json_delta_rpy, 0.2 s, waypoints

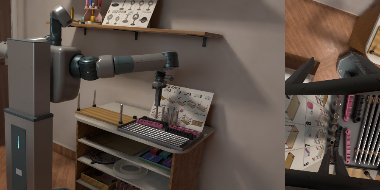R 647 -369 146, 0 0 -100, -100 5 0, 15. L 419 480 261, 0 0 -100, 39 -92 0, 128. Base. Camera -956 -1132 602, 85 47 -22, 50 -86 8

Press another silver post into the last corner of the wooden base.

{"right": {"position": {"x": -18.0, "y": 52.8, "z": 11.5}, "rotation": {"roll": 0.0, "pitch": 0.1, "yaw": 0.1}, "grip": 0.00}, "left": {"position": {"x": 0.3, "y": 0.4, "z": -0.3}, "rotation": {"roll": -0.1, "pitch": 0.0, "yaw": 0.0}}, "base": {"forward": 0.0, "left": -0.1, "turn_left": 0.0}}
